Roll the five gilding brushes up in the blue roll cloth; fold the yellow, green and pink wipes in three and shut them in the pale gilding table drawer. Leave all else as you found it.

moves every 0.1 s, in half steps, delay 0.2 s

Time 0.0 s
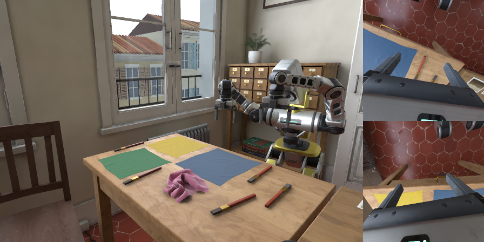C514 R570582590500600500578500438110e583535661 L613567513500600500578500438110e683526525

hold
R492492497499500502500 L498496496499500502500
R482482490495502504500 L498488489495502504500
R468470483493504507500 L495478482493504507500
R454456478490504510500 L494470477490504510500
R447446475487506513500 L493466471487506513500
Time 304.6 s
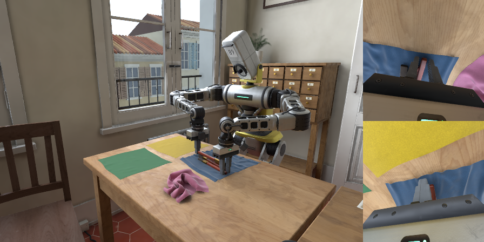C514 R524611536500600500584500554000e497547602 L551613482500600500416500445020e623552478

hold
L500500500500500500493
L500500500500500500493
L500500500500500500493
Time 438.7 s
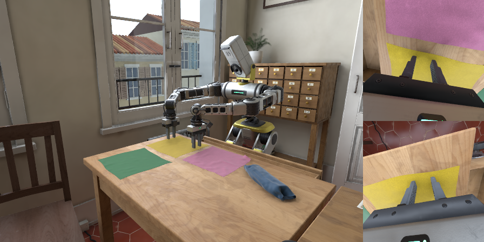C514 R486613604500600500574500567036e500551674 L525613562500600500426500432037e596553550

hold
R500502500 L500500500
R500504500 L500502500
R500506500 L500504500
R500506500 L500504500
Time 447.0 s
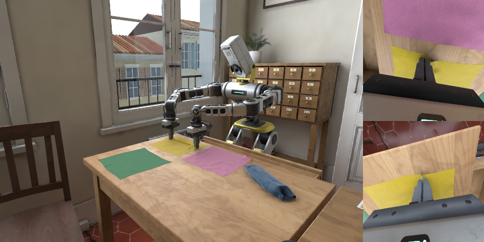C514 R486614603500600500574500567006e501552674 L525614562500600500426500433001e596554550

L498472499
L497476501500500500537
L496486499
L496494499
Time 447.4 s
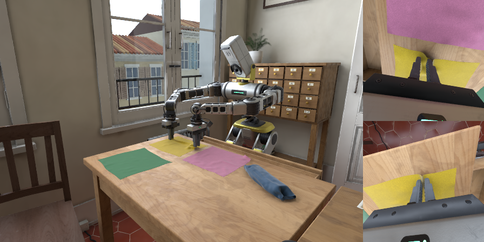C514 R486614603500600500574500567008e500552674 L525609562501600500426500433034e596551550

hold
hold
hold
hold
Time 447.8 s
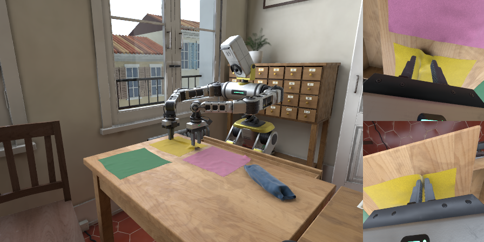C514 R486614603500600500574500567008e500552674 L524608562500600500426500433038e595551550

hold
L500504500500500500496
L500514500
L502524501500500500497
L502528501
L502526501
L502516501
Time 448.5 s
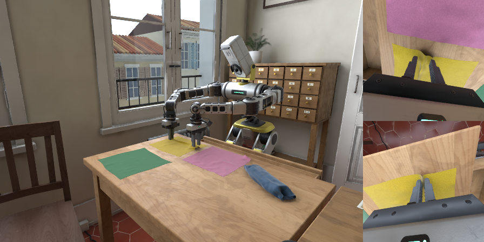C514 R486614603500600500574500567008e501552674 L524612562500600500426500433031e595553550

hold
hold
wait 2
L500504500500500500493
hold
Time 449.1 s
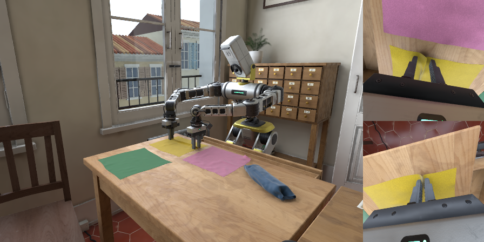C514 R486614603500600500574500567008e500552674 L525614562500600500426500433031e595554550

hold
hold
L500504500501500498494
hold
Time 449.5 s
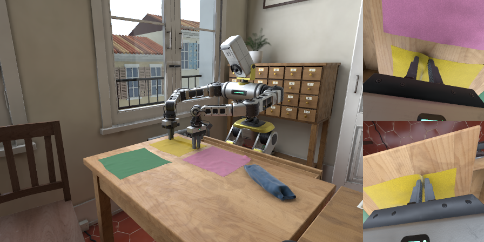C514 R486614603500600500574500567008e500552674 L525614562500600500426500433024e596554550

L500504500500500500493
hold
hold
hold
